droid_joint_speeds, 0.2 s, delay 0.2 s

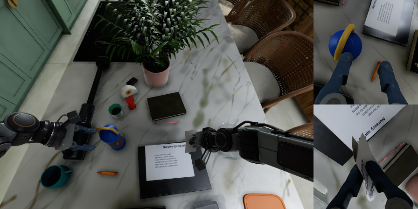R joints 154 16 9 131 1 -11 21, 349 -163 145, 22 28 -93, 33 88 35, 2. L joints 149 57 36 113 40 -46 72, 367 204 231, 3 -60 -80, -100 -7 2, 39. Torso joints 553. Base. Camera 226 -5 680, 49 -4 -87, -8 -100 0

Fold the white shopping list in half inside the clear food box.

[-0.05, 0.12, -0.03, -0.06, -0.01, 0.03, 0.35, 0.94, -0.11, 0.51, -0.35, 0.33, 0.22, 0.37, -0.80, 0.46, 0.001, 0.000, 0.000, 0.00]
